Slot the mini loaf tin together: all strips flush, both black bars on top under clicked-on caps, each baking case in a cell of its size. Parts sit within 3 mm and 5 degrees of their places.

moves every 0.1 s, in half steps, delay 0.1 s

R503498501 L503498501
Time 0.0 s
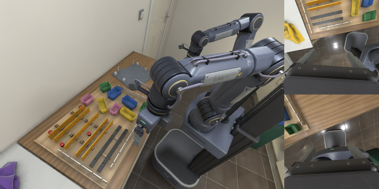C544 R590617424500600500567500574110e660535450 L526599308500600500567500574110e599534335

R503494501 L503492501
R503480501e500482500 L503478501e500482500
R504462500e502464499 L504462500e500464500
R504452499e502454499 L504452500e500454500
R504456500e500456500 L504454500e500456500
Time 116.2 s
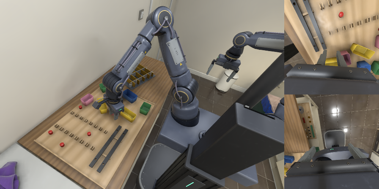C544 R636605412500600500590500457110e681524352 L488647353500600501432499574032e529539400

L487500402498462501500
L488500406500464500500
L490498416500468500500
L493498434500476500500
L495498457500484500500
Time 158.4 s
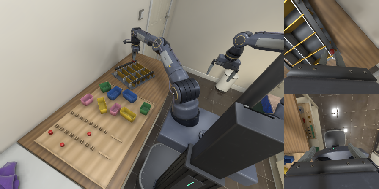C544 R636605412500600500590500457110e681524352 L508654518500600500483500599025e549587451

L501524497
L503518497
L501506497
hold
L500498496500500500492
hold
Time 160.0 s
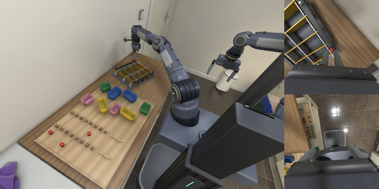C544 R636605412500600500590500457110e681524352 L509649518500600500483500599017e548585451

L501498497
hold
hold
hold
hold
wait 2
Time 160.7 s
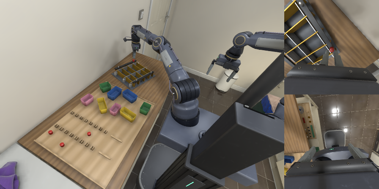C544 R636605412500600500590500457110e681524352 L508649518500600500483500599017e548585451

L498498484500500500517e517486500
L491498465
L482496434
L475496409
L470496392
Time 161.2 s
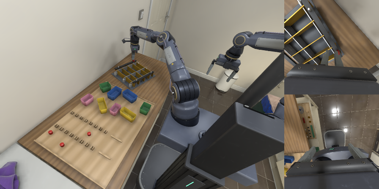C544 R636605412500600500590500457110e681524352 L506650509500600500483500599023e553577450

L469500388500498500500
L467500384
L467500384e498446467
L469498388e494454466
L468498386e489458464
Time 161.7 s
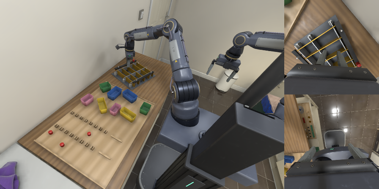C544 R636605412500600500590500457110e681524352 L497650480500600500482500598034e555558440

L468498386
L467500384
L468500386500498500500
L468498386
L468498386
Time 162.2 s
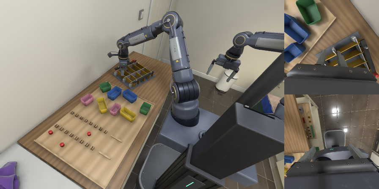C544 R636605412500600500590500457110e681524352 L488650448500600501482499598034e549546428

L468498386
L468500390
L467500389498498501500
L469498388
L468498386e467502476
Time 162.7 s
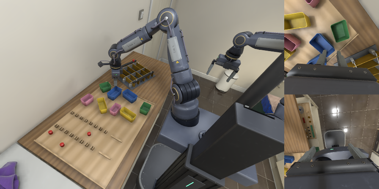C544 R636605412500600500590500457110e681524352 L480650421500600500481500598034e542542420

L466500387e463508480
L466500387
L467498389
L468498386500498500500
L469498388
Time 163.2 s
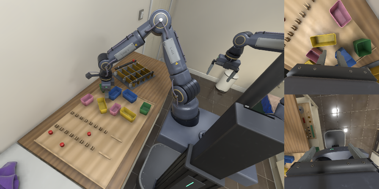C544 R636605412500600500590500457110e681524352 L471650389500600500480500598034e529545411

L469500390
L467500384
L469500388
L467500389
L467500389500498500500
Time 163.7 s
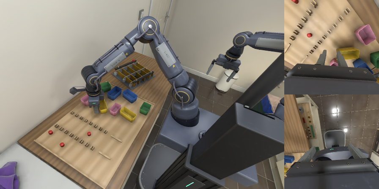C544 R636605412500600500590500457110e681524352 L462651360500600500480500598034e515552401

L469500390e446546452
L474500401
L481498426
L487498454
L494498479
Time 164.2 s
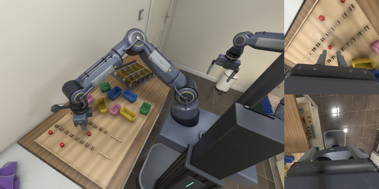C544 R636605412500600500590500457110e681524352 L456651339501600500479500598034e506561391

hold
L502500499
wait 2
L502498499
L503498501
hold
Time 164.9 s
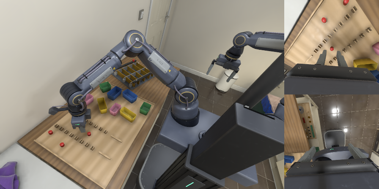C544 R636605412500600500590500457110e681524352 L455651337500600500479500598034e505562389

L501498502
hold
hold
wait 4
L506510500
L509522501
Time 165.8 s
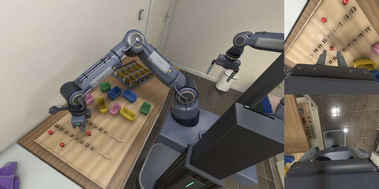C544 R636605412500600500590500457110e681524352 L455651338500600500479500598034e505562390

L514544503
L517558504
L516564503
L511558500
L506544500
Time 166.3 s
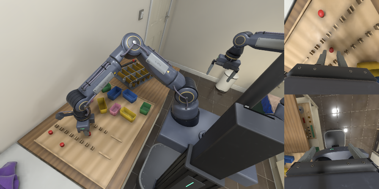C544 R636605412500600500590500457110e681524352 L458663339500600500479500598034e503566390

L503528501
L500512500
hold
hold
hold
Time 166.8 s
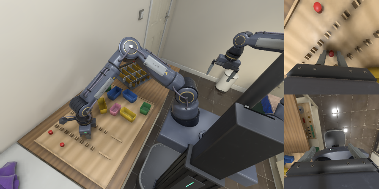C544 R636605412500600500590500457110e681524352 L459670339500600500479500598034e501569389

L502498499500500500466
hold
hold
hold
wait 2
L502490499
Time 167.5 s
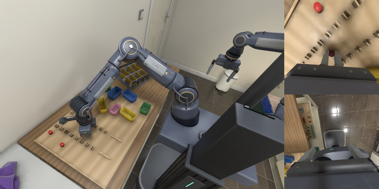C544 R636605412500600500590500457110e681524352 L459670339500600500479500598016e501569390

L502476499
L502452499
L502422499
L512414515e533450520
L531426544500504500500e548442537
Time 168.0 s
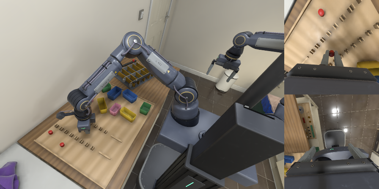C544 R636605412500600500590500457110e681524352 L459658339500600500479500598016e504564390

L549454574
L559480589500504500500
L561496595500504500500
L562500596500504500500
L562500596502504499500
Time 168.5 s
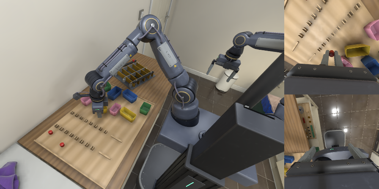C544 R636605412500600500590500457110e681524352 L472650360499600500482500598016e519548401

L564500596502506499500
L564500596
L561500595499504498500
L561500595499504498500
L561500595500504500500
